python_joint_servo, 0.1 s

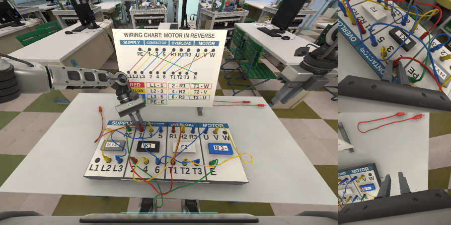R joints 99 75 -93 100 -87 95 -155, 412 -400 216, 0 0 -100, 0 -100 0, 21. L joints 89 33 -119 79 -44 75 64, 390 128 75, -54 -35 -77, -55 83 1, 12. Torso joints 429. Base. Head 0 50. Camera 117 0 497, 64 0 -77, 0 -100 0
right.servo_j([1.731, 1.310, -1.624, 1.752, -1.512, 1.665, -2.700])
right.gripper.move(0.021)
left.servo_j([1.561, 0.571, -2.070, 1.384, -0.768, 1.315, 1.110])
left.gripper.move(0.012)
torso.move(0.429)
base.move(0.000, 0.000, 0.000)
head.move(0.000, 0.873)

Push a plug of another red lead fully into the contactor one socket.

right.servo_j([1.730, 1.311, -1.625, 1.752, -1.512, 1.664, -2.701])
left.servo_j([1.574, 0.579, -2.074, 1.412, -0.782, 1.291, 1.133])
left.gripper.move(0.006)
head.move(-0.003, 0.872)
